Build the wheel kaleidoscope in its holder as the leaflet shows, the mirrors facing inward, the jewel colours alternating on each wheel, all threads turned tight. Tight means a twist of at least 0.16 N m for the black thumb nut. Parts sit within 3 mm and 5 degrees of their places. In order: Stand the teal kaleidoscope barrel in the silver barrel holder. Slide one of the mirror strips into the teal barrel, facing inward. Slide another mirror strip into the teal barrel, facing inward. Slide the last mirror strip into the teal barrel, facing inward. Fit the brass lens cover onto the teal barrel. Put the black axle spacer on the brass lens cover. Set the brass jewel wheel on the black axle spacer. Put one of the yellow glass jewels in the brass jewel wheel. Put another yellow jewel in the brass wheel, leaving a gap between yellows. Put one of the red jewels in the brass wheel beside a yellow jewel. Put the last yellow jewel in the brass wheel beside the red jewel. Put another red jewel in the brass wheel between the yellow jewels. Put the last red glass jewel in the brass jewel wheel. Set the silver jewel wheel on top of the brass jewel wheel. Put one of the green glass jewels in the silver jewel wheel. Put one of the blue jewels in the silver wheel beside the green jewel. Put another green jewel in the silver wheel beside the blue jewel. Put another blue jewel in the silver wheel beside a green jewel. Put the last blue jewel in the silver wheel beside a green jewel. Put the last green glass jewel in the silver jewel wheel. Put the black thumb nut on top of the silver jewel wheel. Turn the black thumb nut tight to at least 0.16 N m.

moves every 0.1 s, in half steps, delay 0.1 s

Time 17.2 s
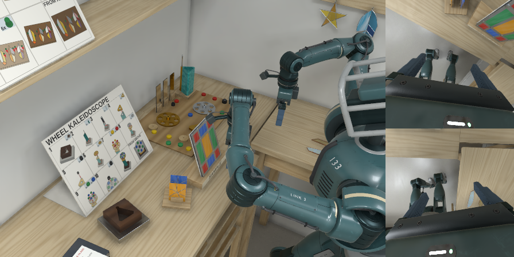C536 R597723579500600500524500597110e664667613 L550727521500600499524500597110e548688448

hold
B500500504
B500499515
B501498530
B502497544
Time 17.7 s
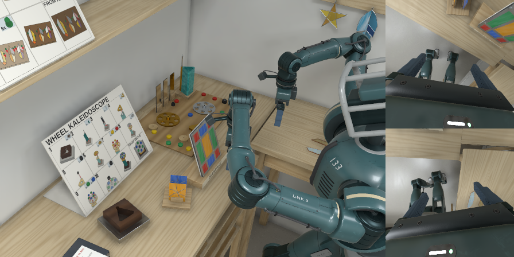C536 R594723578500600500521500598110e662667614 L549727519500600499521501598110e549688446

B502497555
B502496563
B503496569
B503495571
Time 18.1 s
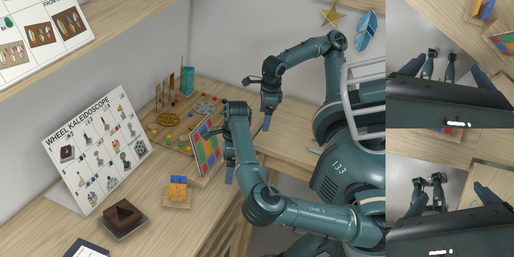C536 R579723569500600500504500600110e641667616 L545727502500600500504500600110e557688432

B502496570
B502496564
B502496557
B502497547
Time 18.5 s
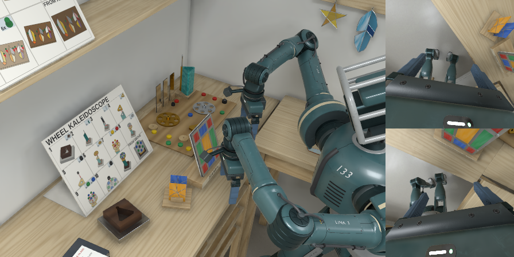C536 R563723554500600500483500599110e614667613 L544727483500600500483500599110e570688416

B501498534
B501499519
B500499508
B500496511
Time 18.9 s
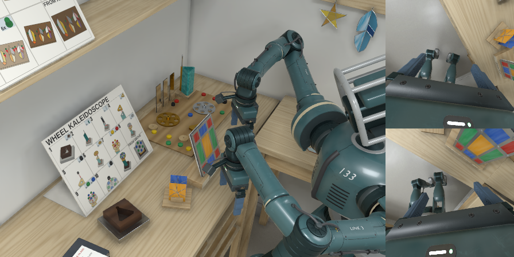C536 R557723547500600500474500597110e600667610 L544727474500600500474500597110e578688409

B500490524
B500484539
B500479552
B500475562
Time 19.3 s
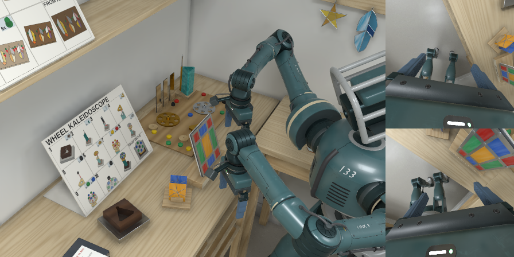C536 R552723544500600500466500594110e591667610 L545727470500600500466500594110e583688408

B500473567
B501472570
B501472570
B501473567
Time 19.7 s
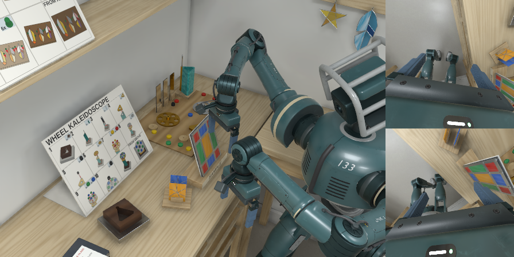C536 R539723535500600500447500585110e565667608 L548727461500600500447500585110e598688408

B500476560
B500480550
B500485538
B500491524
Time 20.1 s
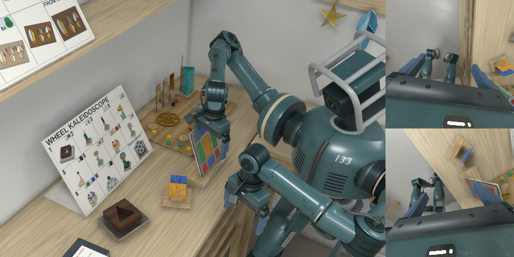C536 R530723525500600500433500574110e542667601 L552727454500600500433500574110e611688411

hold
hold
hold
hold
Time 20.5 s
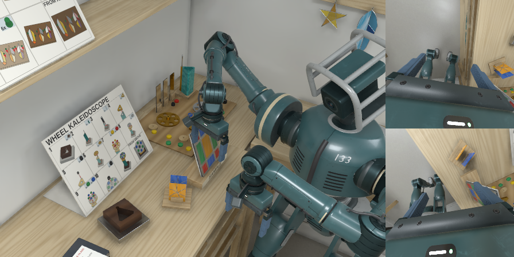C536 R529723524500600500431500573110e537667598 L553727453501600500431500573110e614688412

hold
R500496500 L500496500
R500484500e500484500 L500484500e500484500
R500468500e500466500 L500468500e500468500
R500456500e500456500 L500456500e500456500
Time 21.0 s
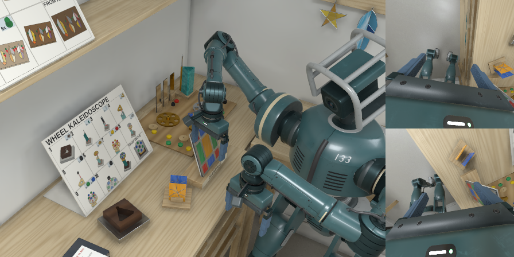C536 R529721524500600500431500573110e537666598 L553725453501600500431501573110e614686412

R500448500e502454500 L500448500e500452502
R500450500e502456500 L500450500e500454502
R500456500e500458500 L500456500e500458500
R500458500e500458500 L500458500e500458500
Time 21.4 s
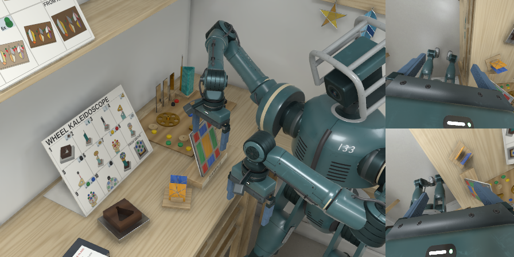C536 R529710524500600500431500573110e537656598 L553714453501600500431500573110e614676412

R500460500e500458500 L500460500e500460500
R500464500e500460500 L500464500e500460498
R500474500e496464499 L500474500e500466498
R500486500e496480499 L500486500
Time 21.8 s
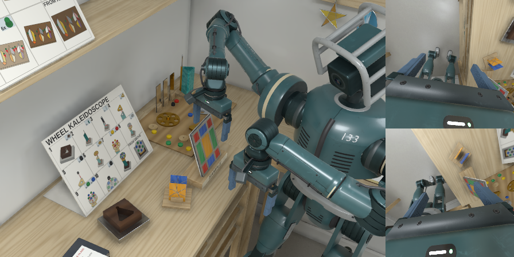C536 R529702524500600500431500573110e537647598 L553705453501600500431500573110e614667412

R500498500
hold
hold
hold
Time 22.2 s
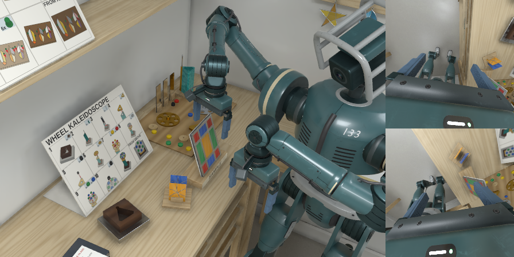C536 R529700524500600500431500573110e537645598 L553704453501600500431501573110e614665412

R493500513500506500462
R484502529500512500500
R474504545500518502500 L500500500
R469504556500522502500e495586544
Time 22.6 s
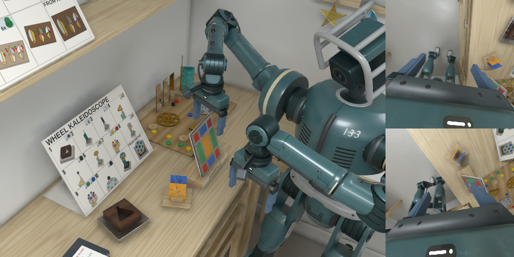C536 R527700528500600500436500577091e537648601 L553704453501600500431500573110e614665412

R469504558500524502500e508574543
R466508562501524502500e546512540
R465506567501526502500e573472539
R464504571501528502500e574470535
